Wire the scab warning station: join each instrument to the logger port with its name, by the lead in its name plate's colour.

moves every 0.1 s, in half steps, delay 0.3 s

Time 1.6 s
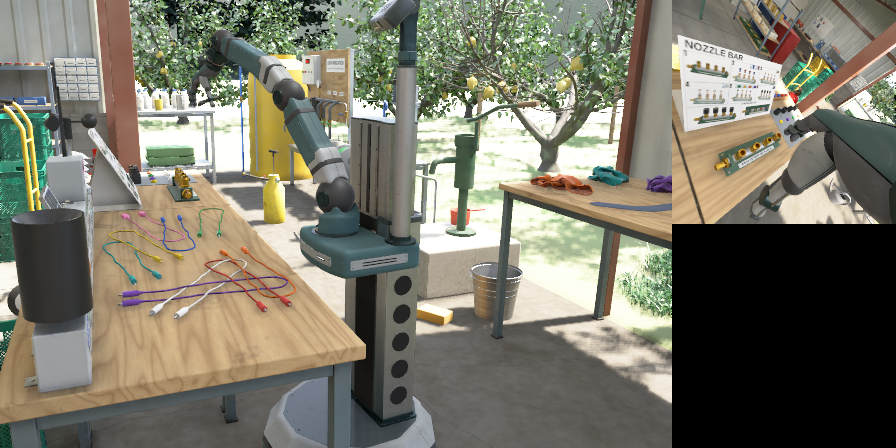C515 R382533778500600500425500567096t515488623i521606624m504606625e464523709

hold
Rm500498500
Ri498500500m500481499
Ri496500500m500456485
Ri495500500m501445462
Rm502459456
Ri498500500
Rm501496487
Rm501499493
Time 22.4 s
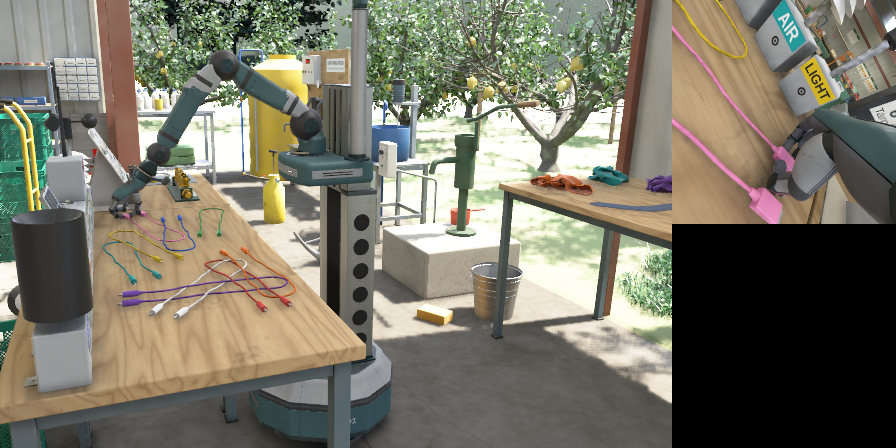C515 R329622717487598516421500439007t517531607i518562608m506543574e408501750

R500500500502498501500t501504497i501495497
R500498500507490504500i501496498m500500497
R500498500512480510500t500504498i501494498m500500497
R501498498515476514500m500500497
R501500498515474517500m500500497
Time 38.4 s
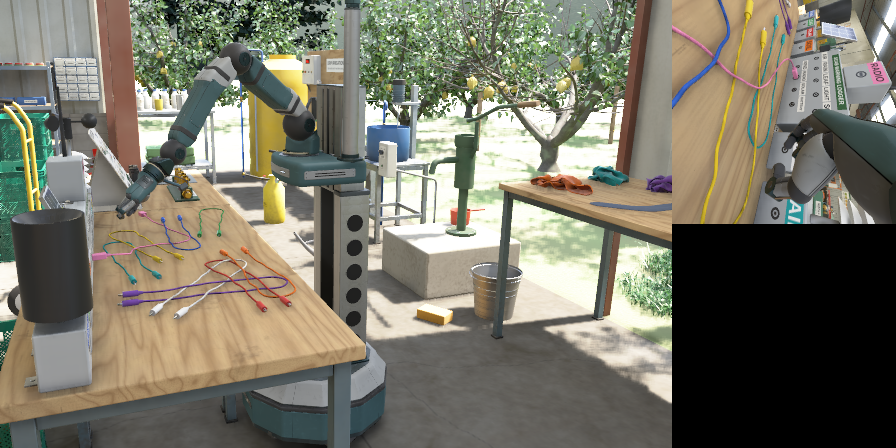C515 R350606658441581504488496401015t517526607i517568608m506543574e421496727

R483504618495534482500
R482504615494534484500
R484508613494536484500
R483510611492536483500
R482510605494536484500
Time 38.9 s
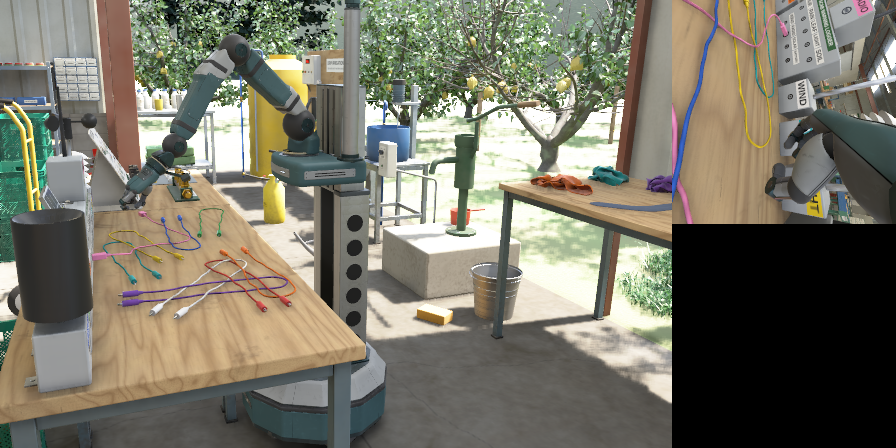C515 R345607687457589514459495409015t517526607i517568608m506543574e419489739

R476512596493536486500
R472514591493536486500
R474514581493532488500
R478512571494526491500
R483508556495522492500
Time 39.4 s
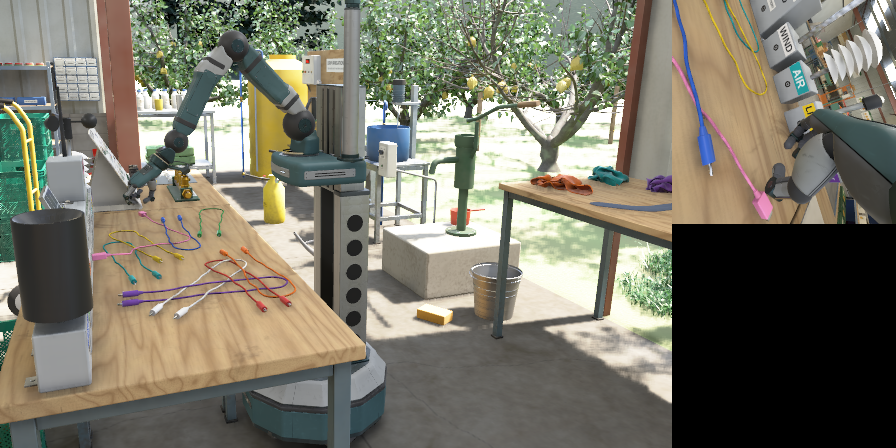C515 R342610714475595519432497426015t517526607i517568608m506543574e416486749

R487506542497516493500
R491504525498510496500
R497502512
hold
hold
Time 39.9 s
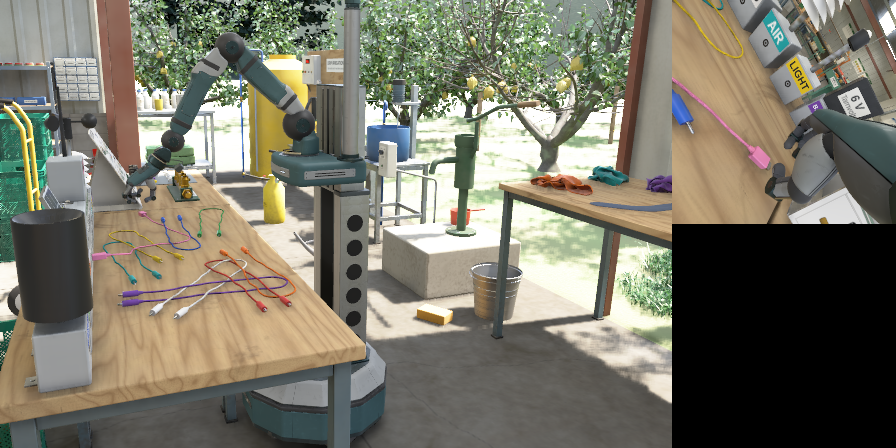C515 R337613729488598517418500443015t517526607i517568608m506543574e412487755

hold
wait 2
R509512487500496500500
R516524475500492500500
R516534475
R509536482500496500500
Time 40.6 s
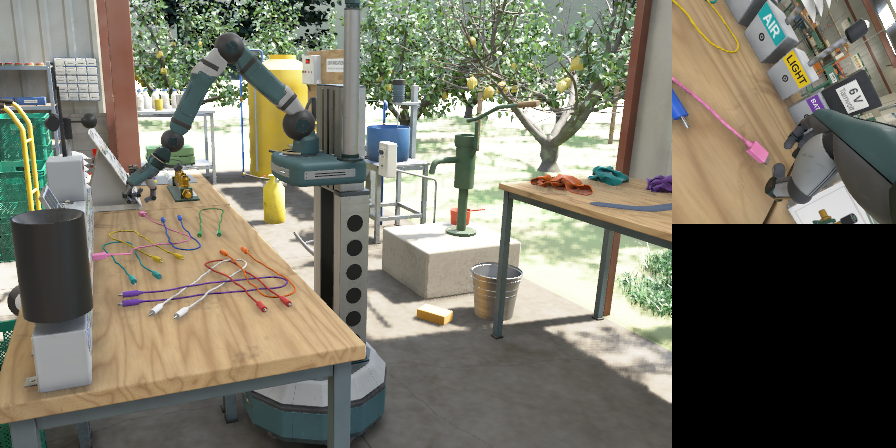C515 R337613731489598517416500445015t517526607i517568608m506543574e412487756

R505532492
R502524497
R501512498
R500504500
hold
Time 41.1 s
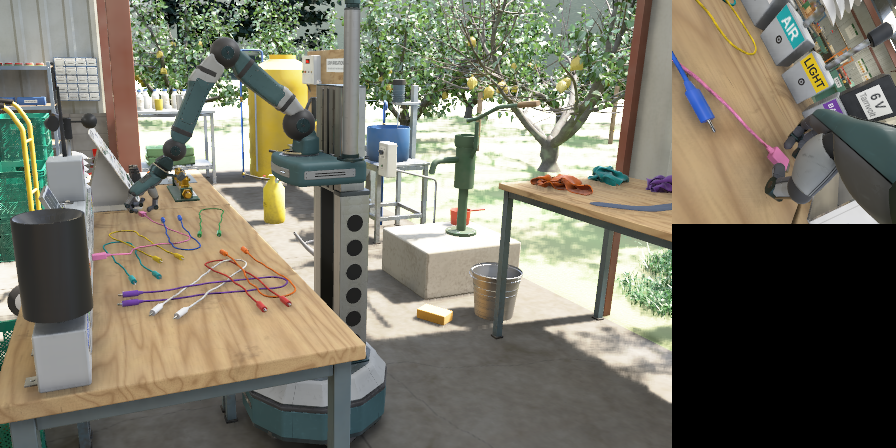C515 R340620726488598517419500441015t517526607i517568608m506543574e408492752

Rt500505500i500495500
R500500500
Ri501495500
Ri501495500
Ri501495500
Rt500502500i500495500
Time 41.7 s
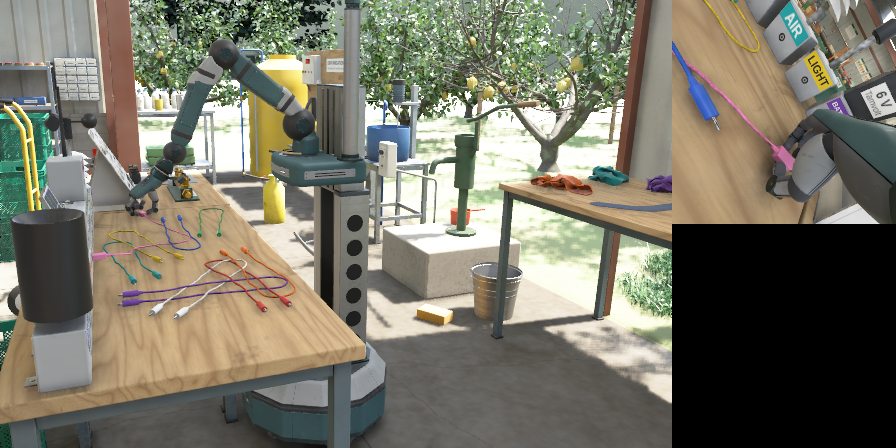C515 R340622726488598517419500442010t517529607i517565608m506543574e407493752

Rt501499499i500499499
Rt501502498i500498498m500500498
Rt501504497i501496497m500500497
Rt500504498m500500497
R500500500501498503500t500504499i501494498m500500497
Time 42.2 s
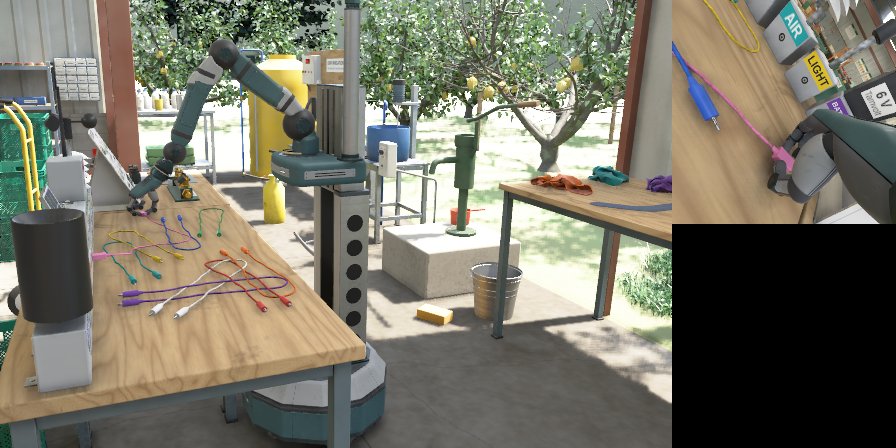C515 R340622726488598517419500442007t517530607i518560608m506543574e407493752

R500500500506490506500m500500497
R500500500512480510500m500500497
R501498498516476513500m500500497
R501498498516474515500
R501500498518474516500m500500497
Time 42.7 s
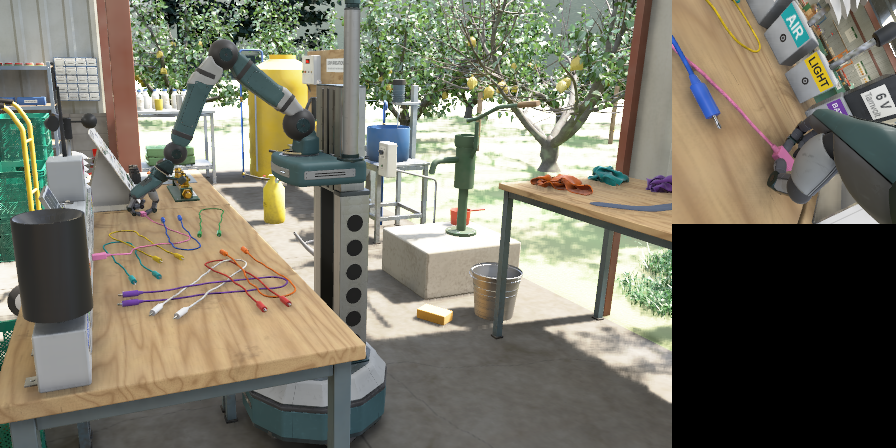C515 R340622726486597518420500439005t518532606i518561608m506543570e407493752

R500502500517474518500
R501500498516476520500m500500497
R503500499515476521500
R503502499516476523500
R502502501515478524500t499504498m500501499
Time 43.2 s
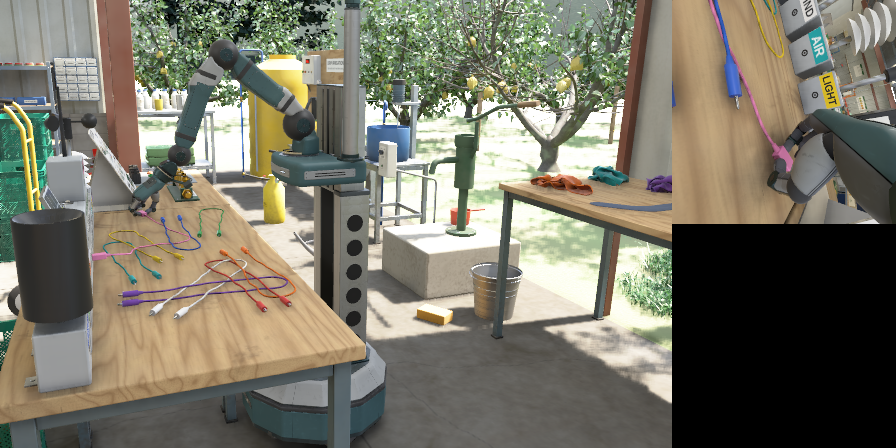C515 R339622726468591527436500423005t518532606i518561608m506543565e407493751

R502502501515480524500
R500504500514480526500
R500504500513482528500
R502506501511486524500
R500502500506490516500
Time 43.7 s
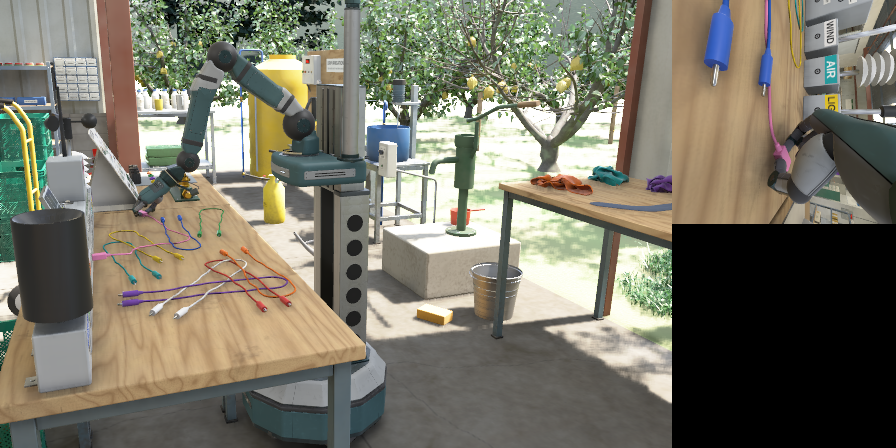C515 R339621726445578529453500412006t518532606i518561608m506544563e406495749

R500502500503496507500
hold
hold
hold
R500478500t500507496i502490495
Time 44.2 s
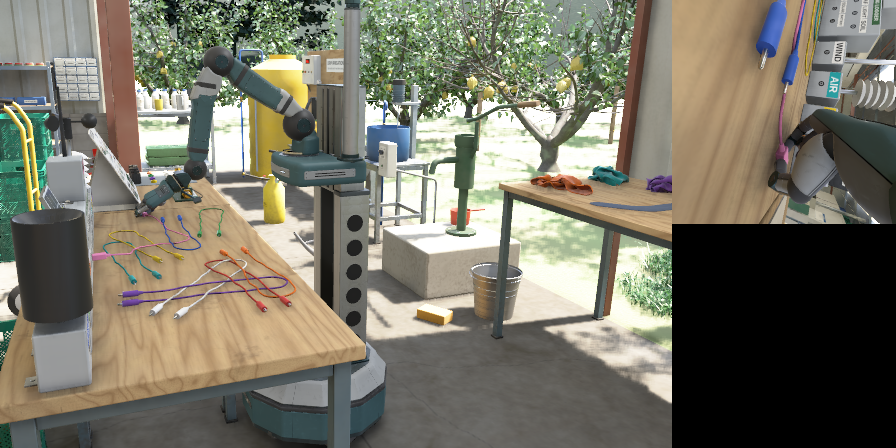C515 R338621726430566528462500407006t517532607i518561608m506544563e404499747

R501452496t501511494i503487492
R504432476500496500500
R509428453500490500500t501513494i502486492
R516436427501484498500t501512494m500501500
R523446410499482497500
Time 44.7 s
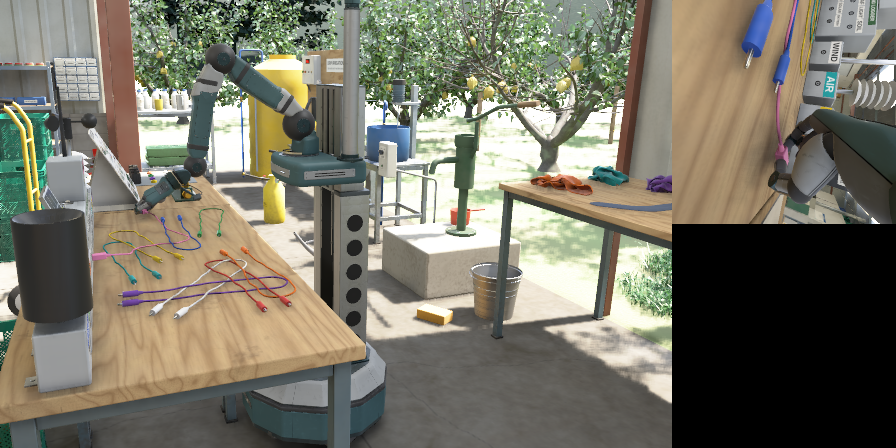C515 R338617726430566528463500407005t517532606i519560608m506544563e407495748

R522454400499480497500
R520456396499480497500
R515458393498482499500
R513460392498482499500
R511460391499482497500t503513493
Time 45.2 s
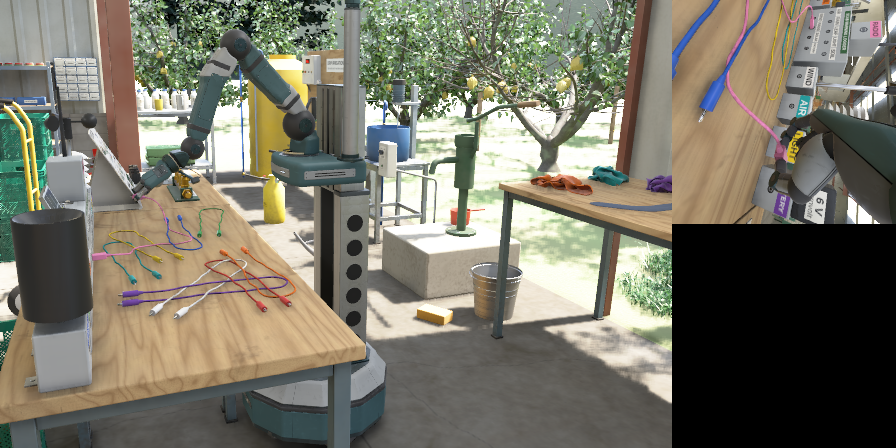C515 R342602707428567519475501403005t517532607i524560608m506545563e419485746

R513458392499484497500
R515458393499484497500
R518458392498484499500
R522456393498484499500
R525454395501484498500
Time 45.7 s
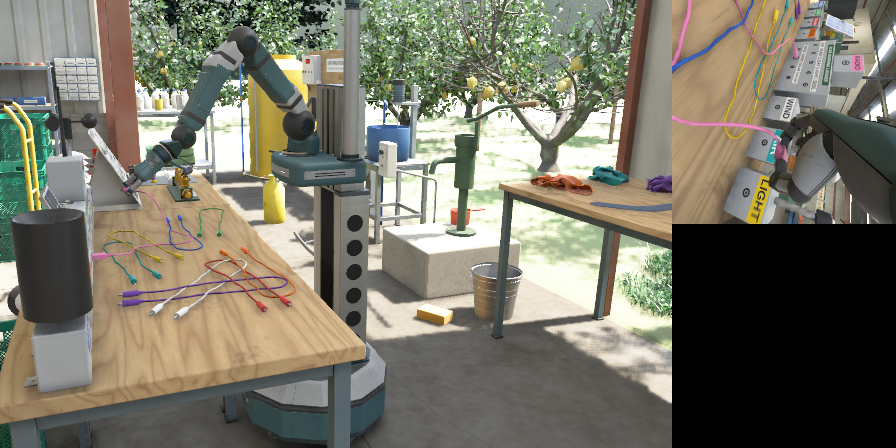C515 R345591680427568508490501401005t517532607i524560608m506545563e426483740

R529452400501484498500
R532452399499486497500
R534452400498486499500t504513493i497486491
R534452400498486499500
R535450401500486500500
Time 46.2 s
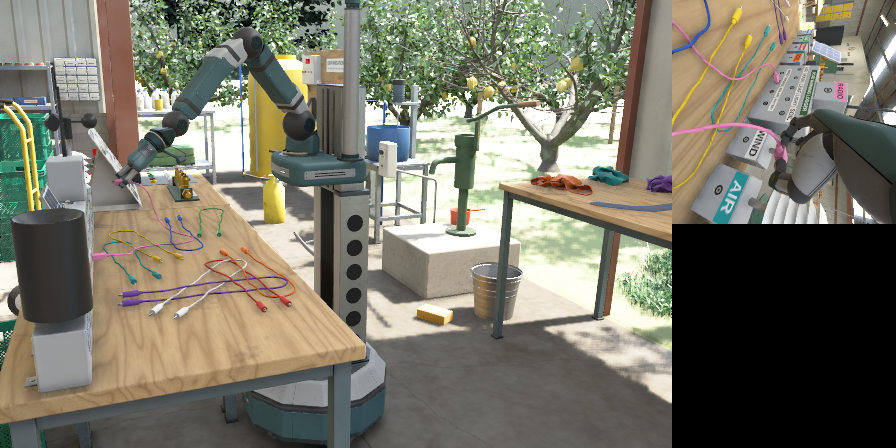C515 R350580654428569498504502400005t517532607i524560608m506545563e430484734

R537450400501486498500
R534450400499488497500
R531450401499490497500
R529450400498490499500
R528452399500490500500
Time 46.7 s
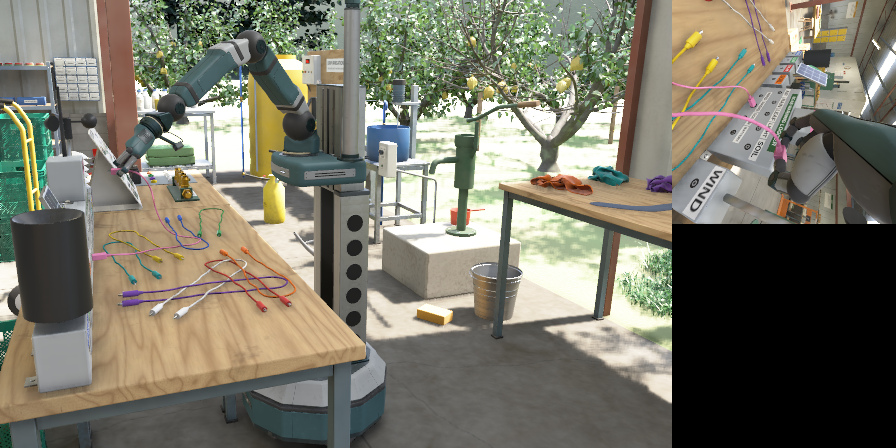C515 R358568628429570490516502401005t518532607i524560608m506545563e433488726

R528452399500490500500
R524458401500490500500t504513493i497485491
R504490417
R483528439
R477556473498502499500
